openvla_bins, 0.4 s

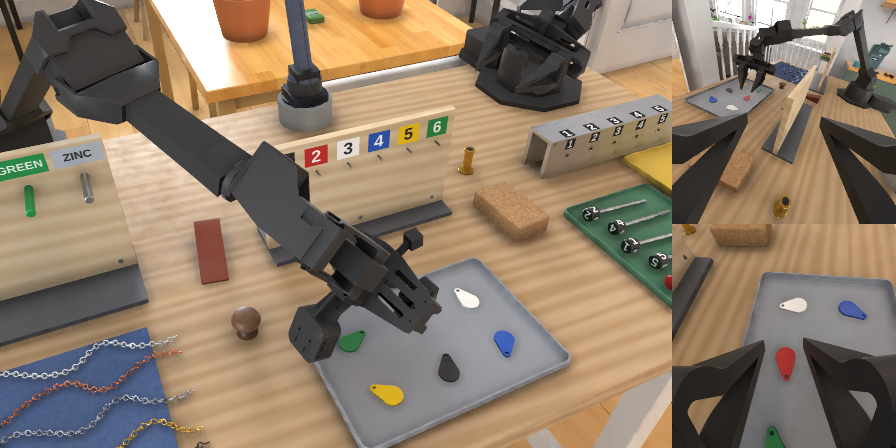R 95 83 694, 53 32 78, 58 53 -62, 35. L 233 -209 830, -71 63 -31, -70 -57 43, 66. Camera 558, 1 -77 -64

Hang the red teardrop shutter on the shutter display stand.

128 134 133 127 128 129 135 128 128 128 128 128 128 255
